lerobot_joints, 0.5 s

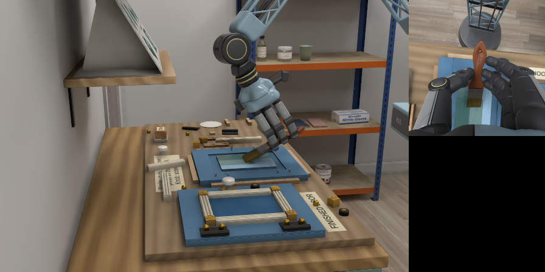R joints 20 32 28 112 -14 70 -82, 529 10 107, -49 -5 -87, -15 99 3, 12, tips 0 -16 174, 30 26 177, 0 19 178, -30 27 177. Torso joints 530. Base. Camera 743 1292 507, 0 -95 -30, -100 1 -1
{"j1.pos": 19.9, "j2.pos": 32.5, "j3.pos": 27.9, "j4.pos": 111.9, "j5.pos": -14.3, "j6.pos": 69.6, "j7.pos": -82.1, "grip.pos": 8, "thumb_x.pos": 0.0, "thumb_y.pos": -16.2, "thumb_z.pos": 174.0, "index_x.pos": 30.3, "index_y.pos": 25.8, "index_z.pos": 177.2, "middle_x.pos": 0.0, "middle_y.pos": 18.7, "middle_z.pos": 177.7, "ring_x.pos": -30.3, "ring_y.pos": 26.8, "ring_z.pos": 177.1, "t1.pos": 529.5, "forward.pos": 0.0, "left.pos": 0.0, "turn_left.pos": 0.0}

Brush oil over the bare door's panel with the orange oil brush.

{"j1.pos": 22.5, "j2.pos": 26.3, "j3.pos": 28.7, "j4.pos": 122.8, "j5.pos": -12.8, "j6.pos": 64.7, "j7.pos": -83.2, "grip.pos": 0, "thumb_x.pos": 0.0, "thumb_y.pos": 4.6, "thumb_z.pos": 164.3, "index_x.pos": 30.3, "index_y.pos": 17.7, "index_z.pos": 175.1, "middle_x.pos": 0.0, "middle_y.pos": -3.3, "middle_z.pos": 167.7, "ring_x.pos": -30.3, "ring_y.pos": 14.9, "ring_z.pos": 173.7, "t1.pos": 529.5, "forward.pos": -0.1, "left.pos": 0.0, "turn_left.pos": 0.0}
